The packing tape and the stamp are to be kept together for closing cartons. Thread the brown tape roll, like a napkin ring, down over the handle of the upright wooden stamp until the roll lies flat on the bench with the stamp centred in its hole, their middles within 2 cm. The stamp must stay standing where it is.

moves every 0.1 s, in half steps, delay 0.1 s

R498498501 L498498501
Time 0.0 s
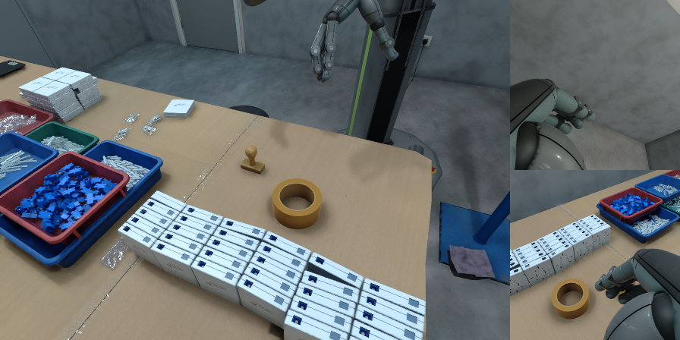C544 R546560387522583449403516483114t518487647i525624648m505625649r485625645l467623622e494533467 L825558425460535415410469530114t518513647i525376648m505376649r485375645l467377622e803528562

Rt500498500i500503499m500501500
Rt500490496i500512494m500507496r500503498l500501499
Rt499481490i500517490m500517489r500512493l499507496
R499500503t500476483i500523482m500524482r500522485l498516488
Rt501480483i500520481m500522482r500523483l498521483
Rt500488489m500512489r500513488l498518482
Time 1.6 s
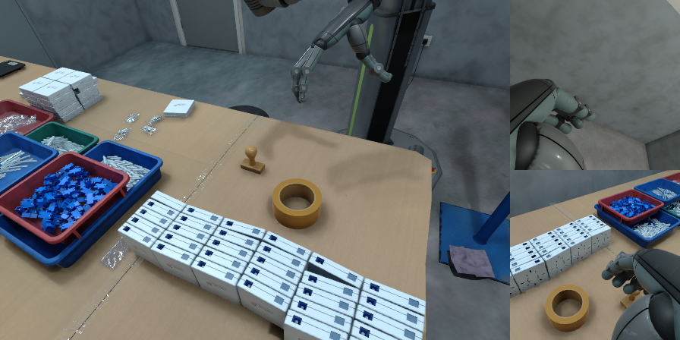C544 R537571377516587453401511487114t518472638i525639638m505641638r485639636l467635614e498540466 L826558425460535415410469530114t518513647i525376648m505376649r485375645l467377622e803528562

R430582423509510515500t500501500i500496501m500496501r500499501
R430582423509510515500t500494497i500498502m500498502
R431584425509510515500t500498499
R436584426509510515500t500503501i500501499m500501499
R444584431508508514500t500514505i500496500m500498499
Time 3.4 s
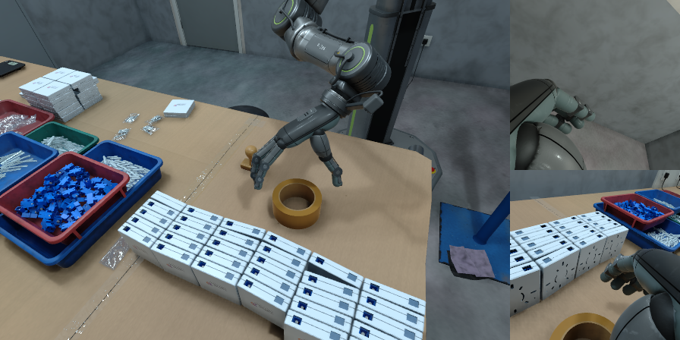C544 R513605348496593464400495499114t518475639i525637640m505637641r485638637l467635614e521559452 L826558425460535415410469530114t518513647i525376648m505376649r485375645l467377622e803528562

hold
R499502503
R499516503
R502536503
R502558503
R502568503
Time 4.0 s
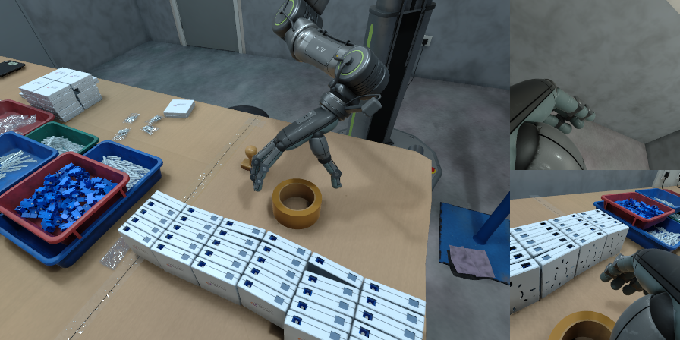C544 R513608348496593464400495499114t518475639i525637640m505637641r485638637l467635614e522560452 L826558425460535415410469530114t518513647i525376648m505376649r485375645l467377622e803528562

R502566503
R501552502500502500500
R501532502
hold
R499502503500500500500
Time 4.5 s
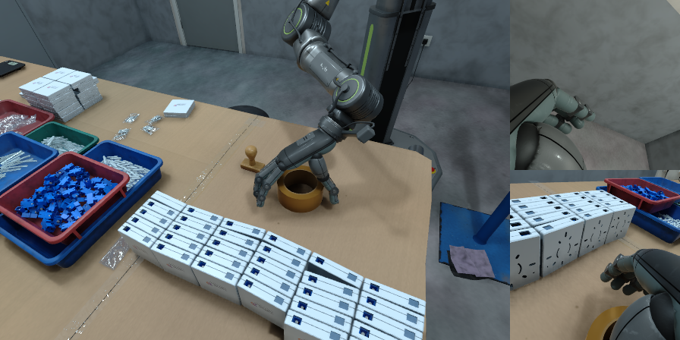C544 R514620348496593464400495499114t518475639i525637640m505637641r485638637l467635614e528565453 L826558425460535415410469530114t518513647i525376648m505376649r485375645l467377622e803528562

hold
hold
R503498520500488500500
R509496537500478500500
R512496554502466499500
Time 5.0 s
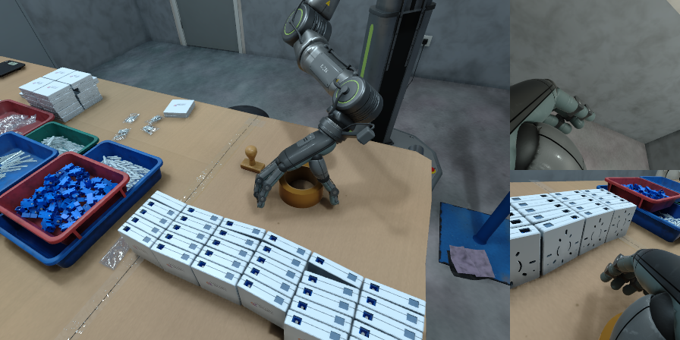C544 R514621349496593464400495497114t518475639i525637640m505637641r485638637l467635614e528565454 L826558425460535415410469530114t518513647i525376648m505376649r485375645l467377622e803528562

R513496560502462499500
R512500558502468499500
R512502551500478500500
R511502533
hold
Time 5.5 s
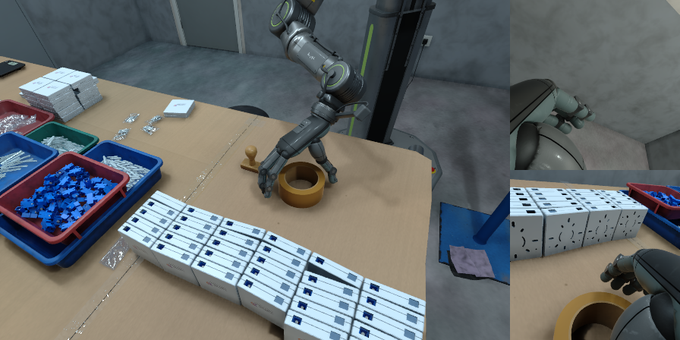C544 R517621361504594466403495475114t518475639i525637640m505637641r485638637l467635614e519564470 L825558426460535415410469530114t518513647i525376648m505376649r485375645l467377622e803528562

hold
hold
hold
Rt500501501i500499501m500499501r500497502l500498502
Rt500505503i500495503m500495503r500494504l500494504
Rt500508505i500492505m500492505r500491505l500492506
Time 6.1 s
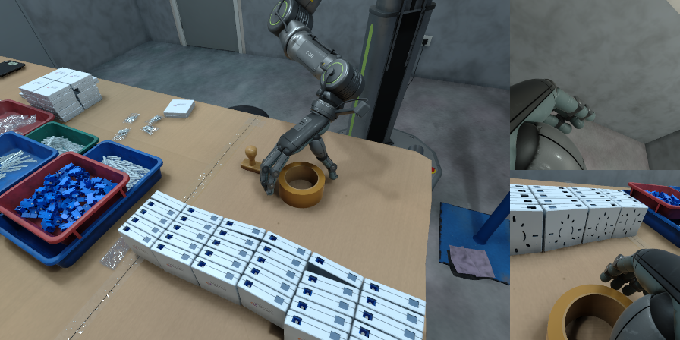C544 R518621363505594465404495473114t518475640i525637641m505637642r485636638l467634615e519564472 L826558425460535415410469530114t518513647i525376648m505376649r485375645l467377622e803528562

Rt500510506i500490506m500490506r500490505l500491506
Ri500490506m500490505r500489504l500491506
Rt500507503i500489504m500489503r500489502l500492505
Rt500502501i500489502m500489501r500490500l500492504
Ri500502499m500489500r500490500l501493503
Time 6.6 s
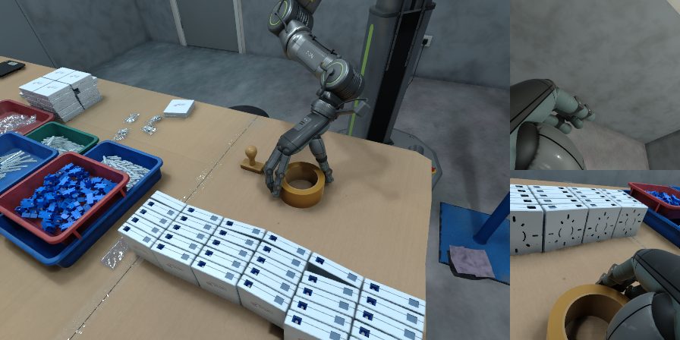C544 R518621363505594465404495473114t518485646i525622649m505620649r485619645l467619624e519564472 L826558425460535415410469530114t518513647i525376648m505376649r485375645l467377622e803528562

Ri500505499m500490500r500490500l501493503
Rt500503501i500498501m500501500r500497500l500500501
Rt500513504i500487503m500499500r500499500l500499501
Rt500525505i500483503m500496500
R498496501t500532505i499483502m500492500r500497500
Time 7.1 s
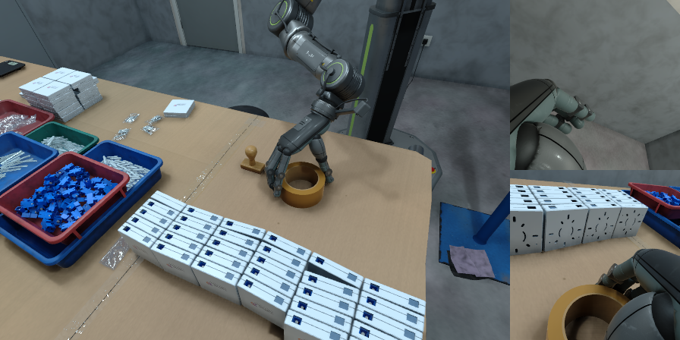C544 R518621363505594465404495473114t518485646i525620649m505615649r485611645l467613627e519564472 L826558425460535415410469530114t518513647i525376648m505376649r485375645l467377622e803528562

R497478502m500491500r500495500
R495454503t500524504m500489500r500494501
R489424509500504500500i499485503
R478402518500510500500
R459396532499520498500
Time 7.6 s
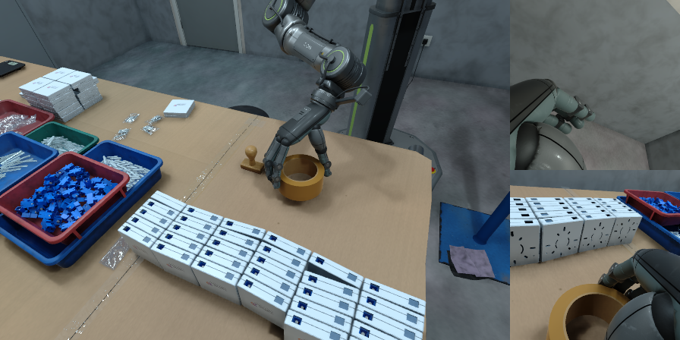C544 R517612364504594465404495474108t518491648i525618649m504615649r484611645l467612628e515561472 L825558425460535415410469530114t518513647i525376648m505376649r485375645l467377622e803528562

R438404547501528497500
R418426562502532499500
R406448569502532499500
R404474573500530500500t499525504m501490500r501496500
R407492571500526500500
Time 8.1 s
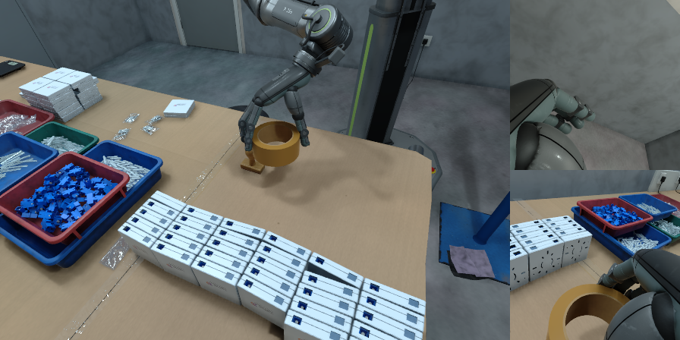C544 R501596375498594465400496495108t518491648i525619649m504615649r484611645l467612628e498543474 L825558425460535415410469530114t518513647i525376648m505376649r485375645l467377622e803528562

R423508559500518500500
R442514543
R466512525
hold
hold
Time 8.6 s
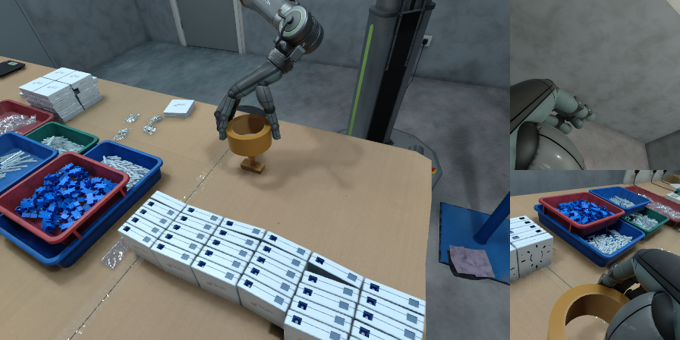C544 R488598384495593465400496505108t517491648i525619649m505615649r485611645l467612628e490530481 L825558425460535415410469530114t518513647i525376648m505376649r485375645l467377622e803528562

R499496503501500502500
Rt499524504r501495500
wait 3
R501498502
hold
R502498503
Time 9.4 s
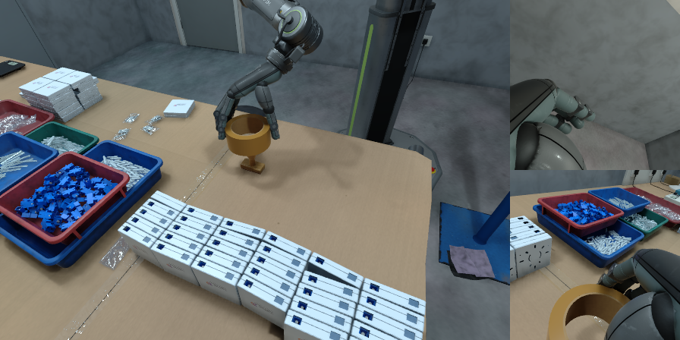C544 R488598385494594465400495505108t517490648i525618649m505615649r485611645l467612628e490530481 L825558425460535415410469530114t518513647i525376648m505376649r485375645l467377622e803528562

hold
hold
hold
R501518502502500499500
R503540501
R503560501504500500500
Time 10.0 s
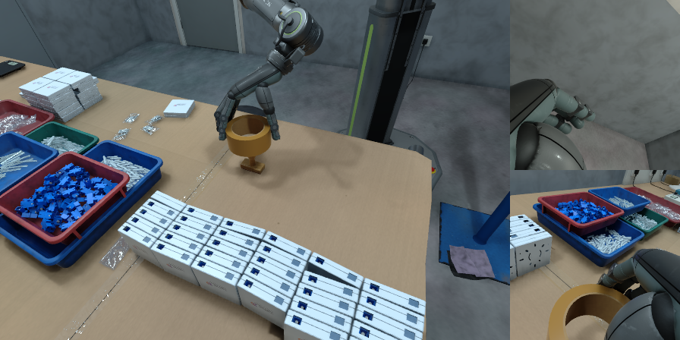C544 R488599385494594466400496505108t517490648i525618649m505615649r485611645l467612628e490531481 L825558425460535415410469530114t518513647i525376648m505376649r485375645l467377622e803528562

R501568502
R501568502t499523503
R502562503
R500550504
R501540502
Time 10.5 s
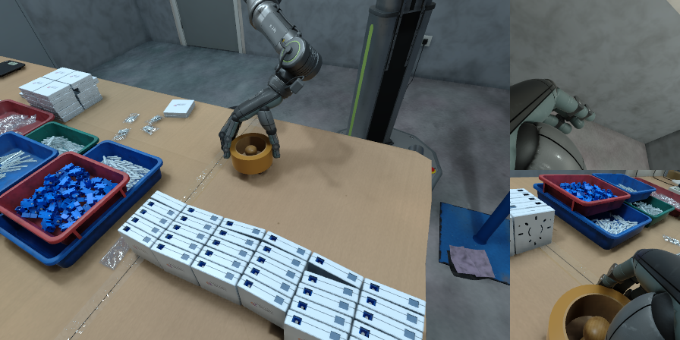C544 R488614385494594468400496505106t517493648i525618649m505614649r485611645l467612628e498544482 L825558425460535415410469530114t518513647i525376648m505376649r485375645l467377622e803528562

R499532503
R500528500
R499518503
hold
hold
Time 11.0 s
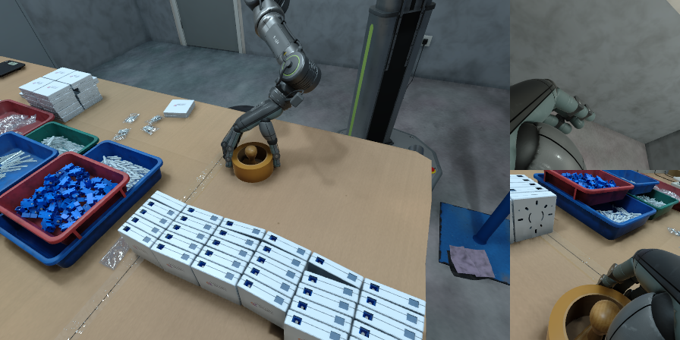C544 R488621385494594467400495505105t517493648i525618649m505614649r485610645l467612628e503550483 L825558425460535415410469530114t518513647i525376648m505376649r485375645l467377622e803528562

hold
Rt500510502i499493501m500495500r500498500
Rt500501500i500499500m499500500r499500500
Rt500499500i500501500m500501500r500501500
R499500503l500501500
Ri500500501m500501500r501501500l500502499
Rt500501501i500500501m500501500r500502500
Rt500498500i500502500m500505500r500505500l500505498
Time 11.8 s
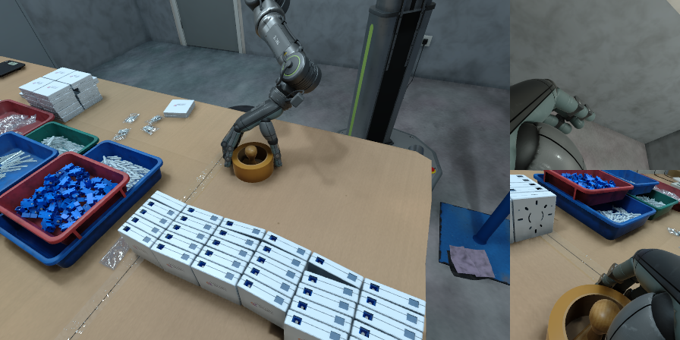C544 R488621385494594467400495505113t517488647i526622649m505616649r485612645l468612628e503551483 L826558425460535415410469530114t518513647i525376648m505376649r485375645l467377622e803528562

Rt501496498i499505498m500511499r500509500l499512494
Rt501494497i499508496m500512497r500516497l499515492
Rt501494496i499508495
Rt500498499i500503499l499506496
R500498500i500499501
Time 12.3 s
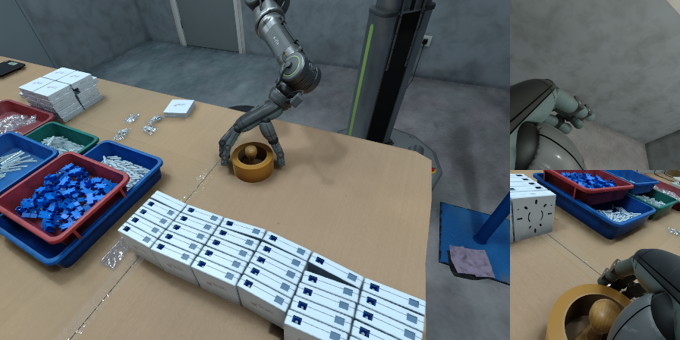C544 R488621385494594467400495505114t518480643i525632644m505629647r485629642l467627620e503551483 L825558425460535415410469530114t518513647i525376648m505376649r485375645l467377622e803528562

R500488500t500502501i500497501l500502499
R500468500l500502498
R499438505l500503498
R500412512l500501500
R504394521
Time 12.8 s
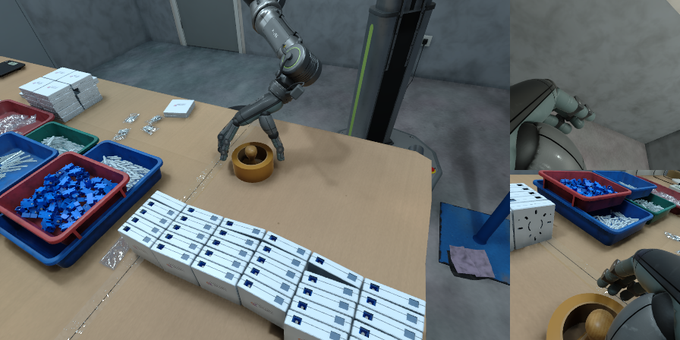C544 R488614385494594467400495505114t518482644i525629645m505629646r485630642l467629619e500547483 L825558425460535415410469530114t518513647i525376648m505376649r485375645l467377622e803528562

R507382531
R508384544l499502499
R510392555
R512412558l500501499
R511434552
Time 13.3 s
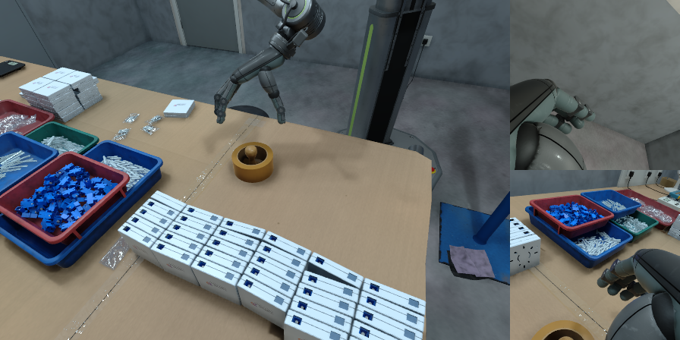C544 R490590393493594467400495505114t518482644i525629645m505629646r485630642l466629619e486522484 L825558425460535415410469530114t518513647i525376648m505376649r485375645l467377622e803528562

R508458540
R505478523
hold
hold
hold
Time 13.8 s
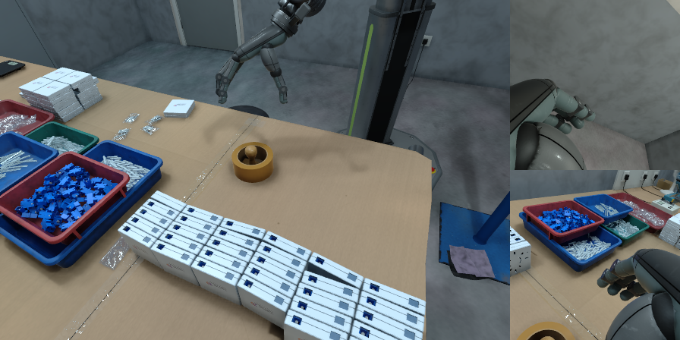C544 R491583399494594467400495505114t518482644i525629645m505629646r485630642l467628619e480504484 L825558425460535415410469530114t518513647i525376648m505376649r485375645l467377622e803528562

hold
hold
hold
R497498502
hold
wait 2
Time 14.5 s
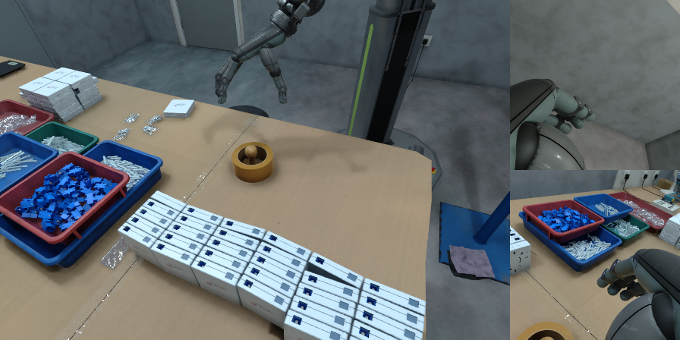C544 R491583399494594467400495505114t518482644i525629645m505629646r485630642l467628619e480504483 L825558425460535415410469530114t518513647i525376648m505376649r485375645l467377622e803528562

hold
hold
hold
hold
hold
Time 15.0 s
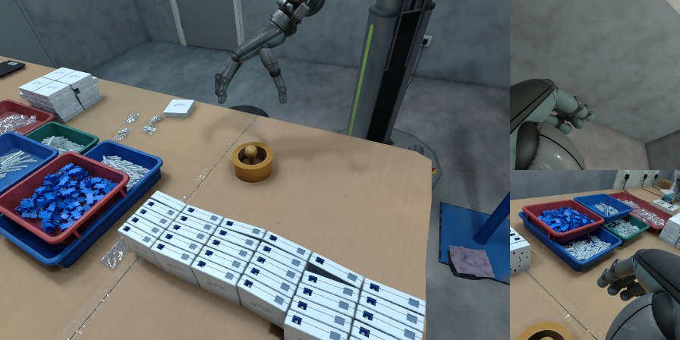C544 R491583400494594467400495505114t518482644i525629645m505629646r485630642l467628619e480503483 L825558425460535415410469530114t518513647i525376648m505376649r485375645l467377622e803528562

hold
hold
hold
hold
hold
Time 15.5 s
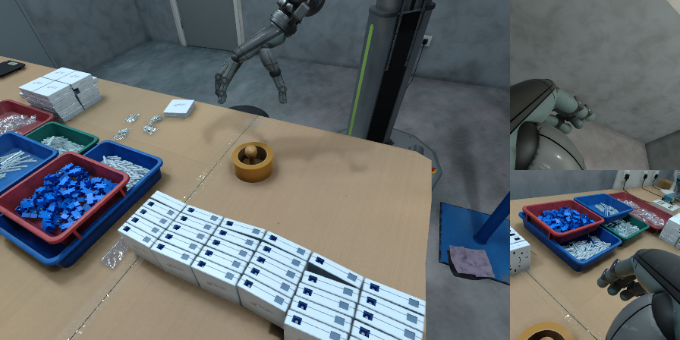C544 R491583400494594467400495505114t518482644i525629645m505629646r485630642l467628619e480504483 L825558425460535415410469530114t518513647i525376648m505376649r485375645l467377622e803528562

done
